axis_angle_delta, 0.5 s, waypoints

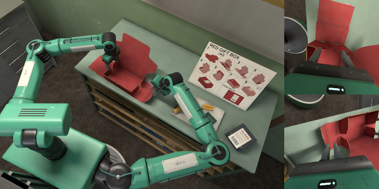R 575 -201 93, 8 45 -89, 18 87 45, 14. L 634 94 86, 2 1 -100, 99 -17 2, 68. Base. Camera 32 -320 1060, 44 15 -88, 41 -91 5

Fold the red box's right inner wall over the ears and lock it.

right position: -0.9 -4.8 -4.8; rotation: -0.36 0.80 0.48 0.1; gripper: 0.0
left position: 0.0 0.0 -0.2; rotation: -0.17 0.94 0.29 0.2; gripper: 6.8
base: 0.0 0.0 0.0
